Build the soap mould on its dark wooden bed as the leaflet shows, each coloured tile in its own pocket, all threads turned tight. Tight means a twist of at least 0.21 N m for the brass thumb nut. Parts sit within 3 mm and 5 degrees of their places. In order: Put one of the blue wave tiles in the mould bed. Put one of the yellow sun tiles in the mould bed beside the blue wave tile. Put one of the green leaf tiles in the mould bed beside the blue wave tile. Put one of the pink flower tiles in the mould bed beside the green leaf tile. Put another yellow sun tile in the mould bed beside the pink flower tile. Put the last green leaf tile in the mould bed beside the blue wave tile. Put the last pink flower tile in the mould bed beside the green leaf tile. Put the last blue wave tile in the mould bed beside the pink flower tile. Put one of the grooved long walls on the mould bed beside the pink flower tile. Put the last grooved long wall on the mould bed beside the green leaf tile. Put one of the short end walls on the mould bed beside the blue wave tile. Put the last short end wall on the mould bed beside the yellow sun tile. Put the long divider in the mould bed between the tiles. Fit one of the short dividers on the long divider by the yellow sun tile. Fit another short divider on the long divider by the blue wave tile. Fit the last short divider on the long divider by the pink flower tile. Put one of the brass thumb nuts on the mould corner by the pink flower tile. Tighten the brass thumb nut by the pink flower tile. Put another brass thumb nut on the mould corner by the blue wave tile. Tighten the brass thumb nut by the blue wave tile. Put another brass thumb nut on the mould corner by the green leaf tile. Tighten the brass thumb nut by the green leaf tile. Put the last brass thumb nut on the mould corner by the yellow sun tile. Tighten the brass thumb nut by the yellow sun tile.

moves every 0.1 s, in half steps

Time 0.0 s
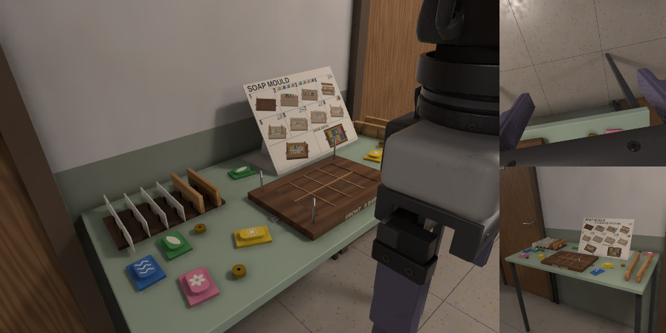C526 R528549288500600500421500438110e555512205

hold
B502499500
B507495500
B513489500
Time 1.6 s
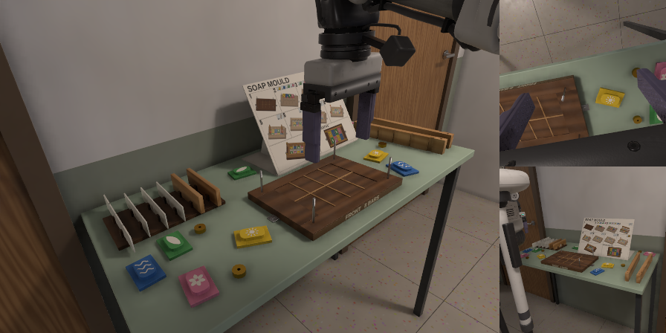C526 R529549361500600500422500438110e555512273

B550460500
B547462500
B543465500
B538469500
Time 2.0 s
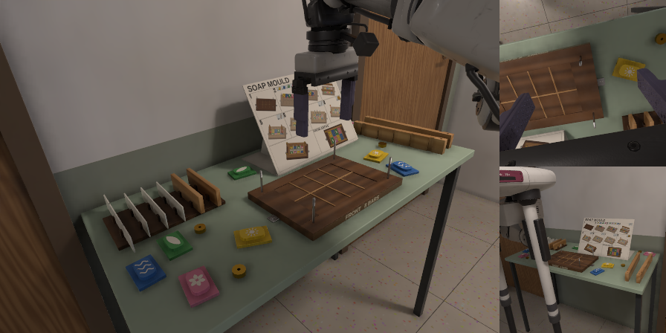C526 R529549385500600500422500438110e556512299

B533473500
B527478500
B520483500
B514489500
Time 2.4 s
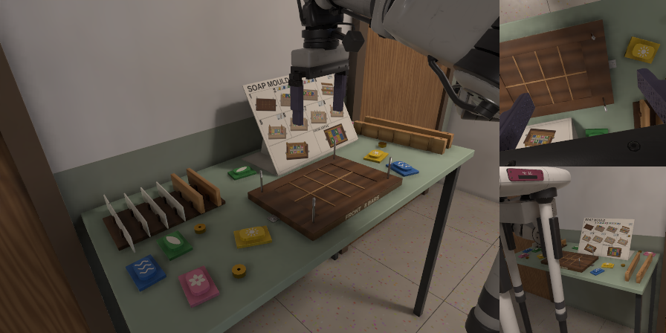C526 R529549398500600500422500438110e556512315

B507494500
hold
hold
hold
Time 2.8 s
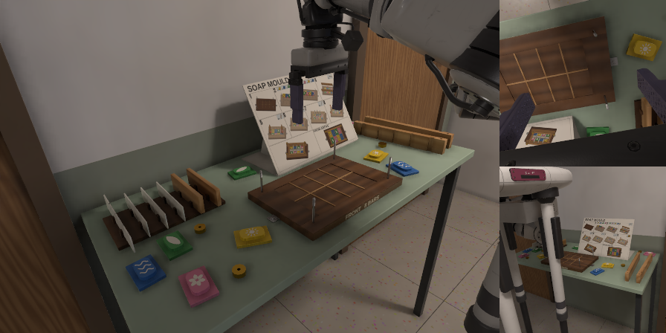C526 R530549400500600500422500438110e556512317

hold
R498502501500498500460
R491504496500492500460
R482506492500482500460
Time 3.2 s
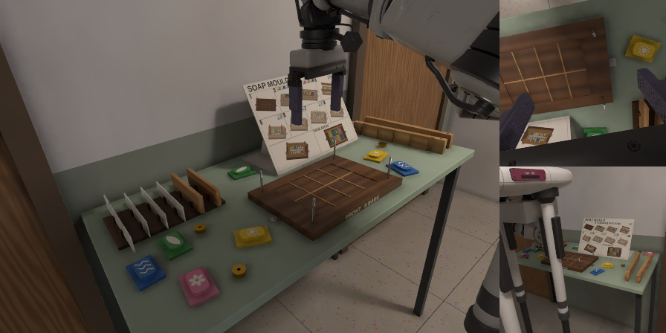C526 R528549400500600500424500435110e556512317

R465514485500466500500
R449522478500450500460
R434528472500436500461e511490496
R425532468500428500500e509486500
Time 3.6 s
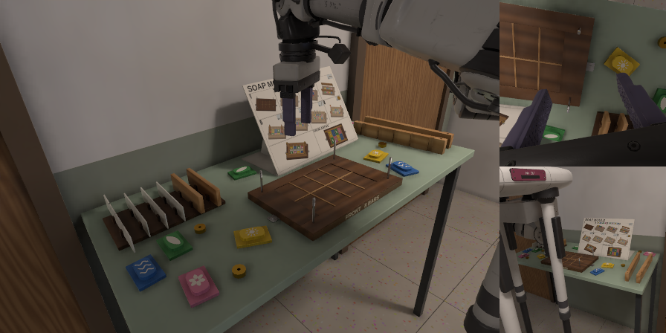C526 R517554395501600500455500411068e558511316

R423532467500424500500
R423532467499424503500
R423532467499424503500
R423532467501424502500
